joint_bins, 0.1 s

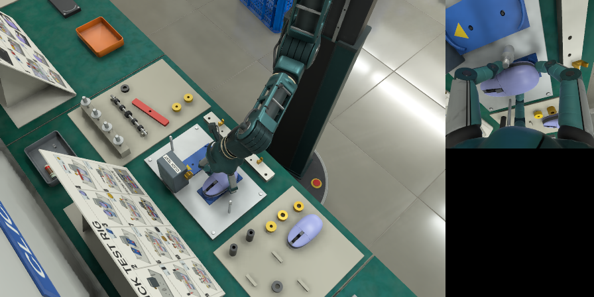R joints -6 -3 89 -37 -77 -103, 373 -31 37, -4 2 -100, -41 91 4, 63, tips 0 -39 152, 33 19 152, -36 21 152. Torso joints 838. Base. Camera 819 212 1051, -44 -25 -86, -54 84 3

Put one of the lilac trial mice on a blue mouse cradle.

128 128 127 128 129 129 84 128 128 128 128 128 128 127 128 128 128 128 128 128
